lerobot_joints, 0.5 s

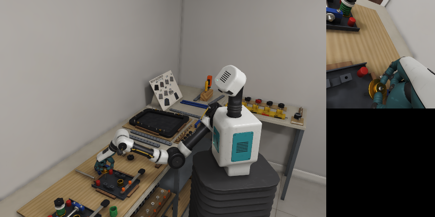R joints 43 -10 80 -7 -82 -2, 645 -153 878, 0 -1 -100, 100 8 0, 9, tips 19 30 107, 18 63 108, 7 45 63, -10 43 56, -22 42 51. Torso joints 300. Base. Camera 487 991 1773, -12 -90 -42, -99 13 2
{"j1.pos": 43.4, "j2.pos": -9.6, "j3.pos": 79.6, "j4.pos": -7.2, "j5.pos": -82.2, "j6.pos": -2.5, "grip.pos": 9, "thumb_x.pos": 18.7, "thumb_y.pos": 30.0, "thumb_z.pos": 106.6, "index_x.pos": 17.6, "index_y.pos": 62.7, "index_z.pos": 108.4, "middle_x.pos": 6.6, "middle_y.pos": 44.7, "middle_z.pos": 63.1, "ring_x.pos": -10.5, "ring_y.pos": 43.1, "ring_z.pos": 55.6, "little_x.pos": -22.0, "little_y.pos": 42.0, "little_z.pos": 50.6, "t1.pos": 300.1, "forward.pos": 0.0, "left.pos": 0.0, "turn_left.pos": 0.0}

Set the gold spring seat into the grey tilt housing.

{"j1.pos": 42.4, "j2.pos": -9.4, "j3.pos": 78.7, "j4.pos": -7.1, "j5.pos": -80.2, "j6.pos": -2.4, "grip.pos": 0, "thumb_x.pos": 18.7, "thumb_y.pos": 39.3, "thumb_z.pos": 101.8, "index_x.pos": 20.0, "index_y.pos": 49.8, "index_z.pos": 100.6, "middle_x.pos": 6.6, "middle_y.pos": 44.2, "middle_z.pos": 63.8, "ring_x.pos": -10.7, "ring_y.pos": 43.5, "ring_z.pos": 55.4, "little_x.pos": -21.6, "little_y.pos": 42.0, "little_z.pos": 50.6, "t1.pos": 300.1, "forward.pos": 0.1, "left.pos": 0.2, "turn_left.pos": 0.0}
